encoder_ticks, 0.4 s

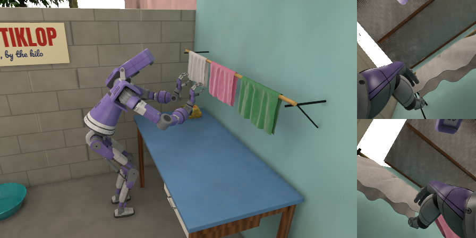R joints 81 28 -59 77 -110 -71 139, 664 -144 1167, 86 0 50, -50 0 86, 42, tips 15 19 124, 21 75 126, 4 76 126, -13 76 122. L joints 80 27 -56 75 -112 -70 140, 668 147 1163, 87 0 50, 50 0 -87, 42, tips 15 -19 124, 21 -75 126, 4 -75 125, -12 -76 122. Torso joints 391. Base. Camera -195 -1974 1804, 31 85 -42, 94 -33 3
2970,2371,1381,2922,801,1242,3626,42,15,19,124,21,75,126,4,76,126,-13,76,122,2953,2359,1413,2906,773,1257,3645,42,15,-19,124,21,-75,126,4,-75,125,-12,-76,122,391,0,0,2048

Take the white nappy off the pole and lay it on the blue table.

2983,2377,1391,2939,815,1266,3612,42,15,19,124,21,75,126,4,76,125,-13,75,122,2965,2364,1422,2924,785,1281,3631,41,15,-18,124,21,-75,125,4,-75,125,-12,-75,122,391,0,0,2048
